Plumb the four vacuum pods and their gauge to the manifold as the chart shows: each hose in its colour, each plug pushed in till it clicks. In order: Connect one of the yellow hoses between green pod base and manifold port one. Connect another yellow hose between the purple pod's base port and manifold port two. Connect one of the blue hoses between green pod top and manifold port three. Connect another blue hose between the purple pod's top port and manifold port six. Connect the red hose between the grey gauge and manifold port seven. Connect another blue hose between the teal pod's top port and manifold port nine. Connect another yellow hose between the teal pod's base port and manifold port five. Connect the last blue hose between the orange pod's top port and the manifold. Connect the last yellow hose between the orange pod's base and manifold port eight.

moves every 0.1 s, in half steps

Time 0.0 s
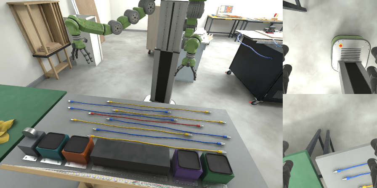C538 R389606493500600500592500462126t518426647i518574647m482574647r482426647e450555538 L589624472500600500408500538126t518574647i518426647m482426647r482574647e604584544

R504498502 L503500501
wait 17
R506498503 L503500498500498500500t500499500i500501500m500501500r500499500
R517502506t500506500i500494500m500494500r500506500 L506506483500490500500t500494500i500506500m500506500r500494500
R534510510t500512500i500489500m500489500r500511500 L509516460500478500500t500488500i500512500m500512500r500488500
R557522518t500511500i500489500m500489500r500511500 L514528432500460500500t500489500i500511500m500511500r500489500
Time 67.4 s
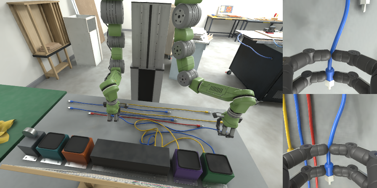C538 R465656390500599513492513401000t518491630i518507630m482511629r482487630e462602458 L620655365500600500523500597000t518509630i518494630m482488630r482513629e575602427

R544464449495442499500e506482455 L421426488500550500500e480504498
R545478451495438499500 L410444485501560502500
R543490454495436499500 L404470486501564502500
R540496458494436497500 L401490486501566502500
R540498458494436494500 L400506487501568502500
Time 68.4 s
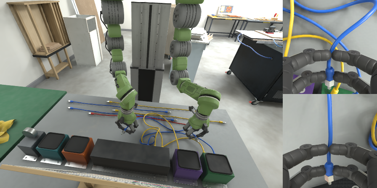C538 R486653364497600502589503455000t518491630i518507630m482511629r482487630e468597438 L573650355500600501599499517000t518509631i518494630m482488630r482513629e563604429

R512528461497446495500 L455540462498550501500
R507522473497460495500 L470528469498536501500
R503512485498474497500 L483516480497522502500
R500504496
L500498500498502501500
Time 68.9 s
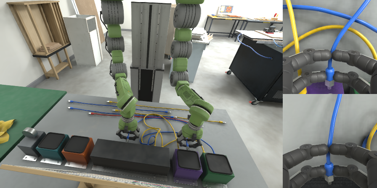C538 R488658357500600501599500486000t518491630i518507630m482511629r482487630e470596432 L566657347500600500599500487000t518509631i518494630m482488630r482513629e562603424

hold
hold
hold
R499500494 L500498496
R498500489498500501500 L498498489
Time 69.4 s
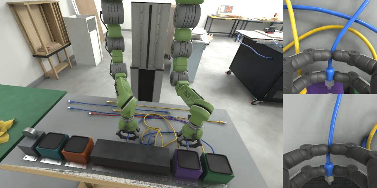C538 R488658357500600501599500486000t518491630i518507630m482511629r482487630e470596432 L566657347500600500599500487000t518509631i518494630m482488630r482513629e562603424

R496498481 L498498480
R494498478 L498498476499498498500
R496498477 L499498478
R496500481 L498498480
R495498484 L497498483
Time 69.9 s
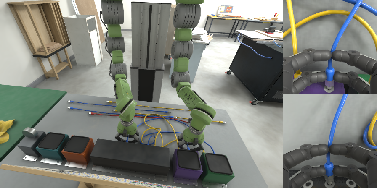C538 R488658351500600500599500486000t518491630i518507630m482511629r482487630e470594427 L566657341500600500599500488000t518509631i518494630m482488630r482513629e562601418

R495498484m500479486 L497496483
R496496481 L496496481
R497498479 L497496479
R496498477 L496496477
R496498477 L497496479
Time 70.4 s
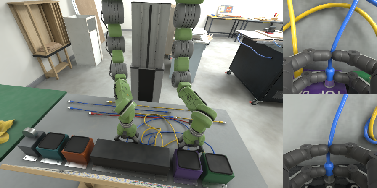C538 R487658349500600500599500486000t518491630i518507630m482511629r482487630e471593423 L565657339500600500599500488000t518509631i518494630m482488630r482513629e562599415

hold
L498496485
hold
hold
R496498486t500513490i500479484m500481488r500521486 L498496485t500485489i500521484m500521486r500480487
R496498489t500505496i500491493m500491495r500512494 L497496488t500495495i500508493m500511494r500489494
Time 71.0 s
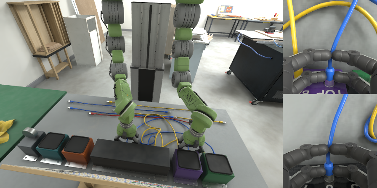C538 R487658349500600500599500486000t518491630i518507630m482511628r482487630e471593423 L565657339500600500599500488000t518509631i518494630m482488630r482513629e562599415

R498500492t500494499i500506499m500503500r500499499 L498498492t500506499i500493499m500498500r500502500
R498500497t500490501i500512501m500508502r500494501 L498498497t500509500i500487500m500493501r500506501
R500500500t500490501i500513501m500508502r500494501 L500500500t500510501i500486501m500492501r500507501
R501502509t500494501i500509501m500507502r500495501 L500502507t500505501i500491501
Rt500499500i500503500m500502501r500498500 L500498512i500497501r500502501
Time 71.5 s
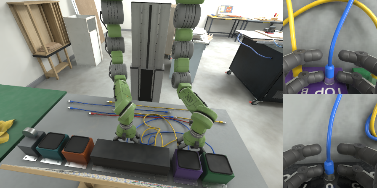C538 R487658348500600500599500486023t518480630i518519631m482519630r482481630e471593424 L565658338500600500599500488023t518520631i518481630m482484630r482519630e562600415

Lm500495501
R500488507r500501500 L498490508500500500500
R498482508500502500500 L498482508500498500500m500496502
R497470523500510500500 L500470521500492500500
R494462545500520500500 L505464541500482500500m500501501
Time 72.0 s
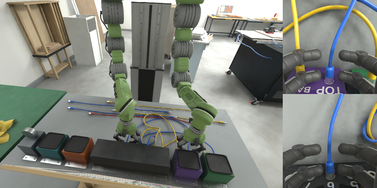C538 R487655351500600500599500483023t518481630i518520631m482519631r482481630e470594427 L566654341500600500600500491023t518520631i518480631m482479631r482519631e562600418

R485464574500536500500 L509466567500468500500m500502500
R474472591500550500500 L512472588502456499500m500502499
R459482589500560500500 L513482590502448499500
R448492574503564501500 L510492582500444500500
R441502562503566501500 L508500574502444499500
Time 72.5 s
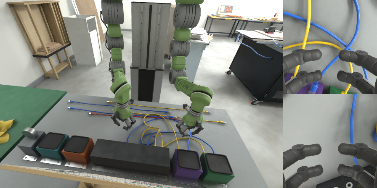C538 R479648371500600499582500442023t518481630i518520631m482519631r482481630e465598446 L568648361500600499596500529023t518520631i518480631m482481631r482519631e562605435

R438504557503566501500 L510504568502444499500
R436504558502566499500 L510504568503442501500
R437504559500566500500 L511504570501444502500
R438504561501564502500 L512504572500444500500
R439506558501564502500 L511508570502444499500
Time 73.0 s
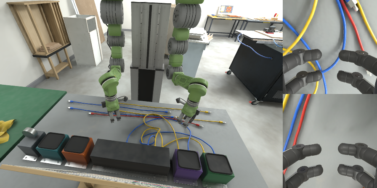C538 R463649385500600499535499406023t518481630i518520631m482519631r482481630e462600461 L571649378500600499569501573023t518520631i518480631m482481631r482519631e560606453

R442512555501564502500 L509512567502446499500
R447516549501558502500 L508516562502450499500
R459516537501546502500 L508514549500460500500
R472512528501530502500 L505510532500472500500
R485506514501516502500 L502506515500486500500
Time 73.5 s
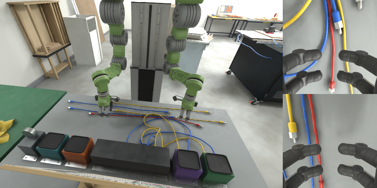C538 R451652396500600500492500400023t518481630i518520631m482519631r482481630e464601471 L572652392500600500536500593023t518520631i518480631m482481631r482519631e557605466

L501502506
hold
hold
R487504505504498500500 L508506498502500499500
R469510511508498498500 L519512493503502498500
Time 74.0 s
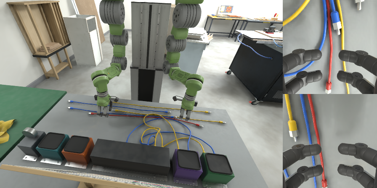C538 R449653397500600501487501401023t518481630i518520631m482519631r482481630e464601471 L573653393500600500533500594023t518520631i518480631m482481631r482519631e557604466

R446520518512498497500 L534520487508504498500
R430528522515496498500 L544528484510504497500
R424532524518496499500 L549532481510504497500
R428534523518496499500 L548534484507504496500
R447534519512498500500 L537534488505502497500
